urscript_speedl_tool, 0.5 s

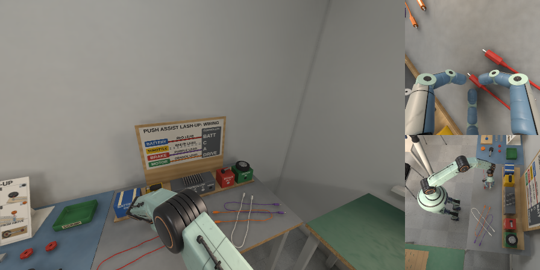R -153 722 458, 46 86 22, -78 51 -37, 25, tips 0 -21 132, 18 10 133, -18 10 133. Base. Head -19 23. Camera 739, 0 39 92, 100 0 0

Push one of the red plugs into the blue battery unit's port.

speedl(in_tool([0.001, 0.010, 0.017, 0.00, 0.00, 0.00]), a=5)
rq_move(209)
set_thumb([0.000, 0.000, 0.000])
set_index([0.000, 0.000, 0.000])
set_middle([0.000, 0.000, 0.000])
set_base([0.000, 0.000, 0.000])
set_head([0.00, 0.00])
